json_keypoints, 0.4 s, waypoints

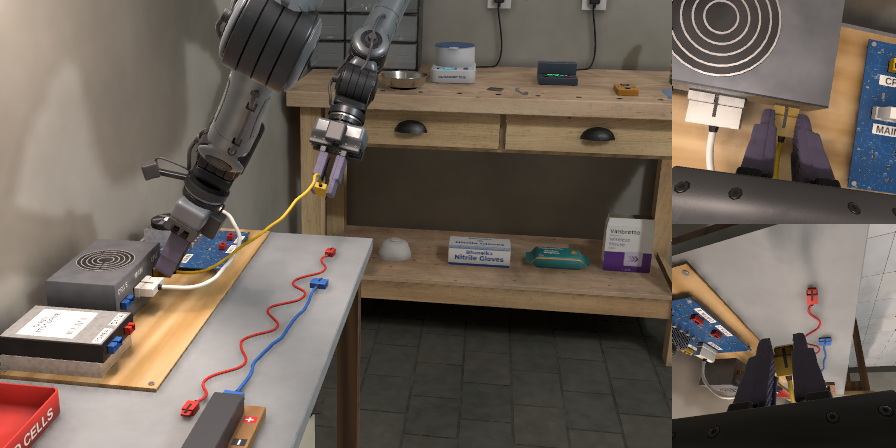R 242 -138 104, 16 57 -81, -99 5 -15, 20. L 413 155 52, 47 4 -88, 9 -100 0, 19. Base. Camera -165 1339 562, 24 -92 -33, -97 -25 0
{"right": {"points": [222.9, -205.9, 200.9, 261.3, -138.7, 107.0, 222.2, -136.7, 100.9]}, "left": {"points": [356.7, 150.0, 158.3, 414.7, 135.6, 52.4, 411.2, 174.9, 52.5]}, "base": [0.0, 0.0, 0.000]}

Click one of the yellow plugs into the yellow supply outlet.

{"right": {"points": [222.5, -206.0, 200.9, 251.2, -138.3, 105.5, 231.4, -137.3, 102.4]}, "left": {"points": [354.9, 150.3, 158.3, 413.1, 129.8, 52.2, 408.7, 181.1, 52.4]}}
